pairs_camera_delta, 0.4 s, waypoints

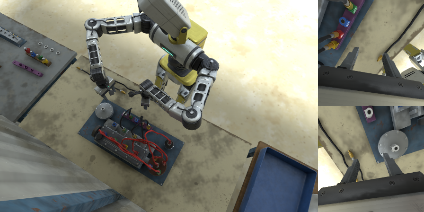R -298 -70 1136, 4 43 90, -60 73 -32, 60. L -77 -20 1145, -7 38 92, 12 -92 38, 60. Base. Camera 1176, 1 -38 -92

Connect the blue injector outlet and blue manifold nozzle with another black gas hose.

R: position x=-24 y=-78 z=+59 rotation rx=+13.4 ry=-17.3 rz=+4.9 | L: position x=+28 y=-19 z=+25 rotation rx=-5.5 ry=+25.1 rz=+4.4
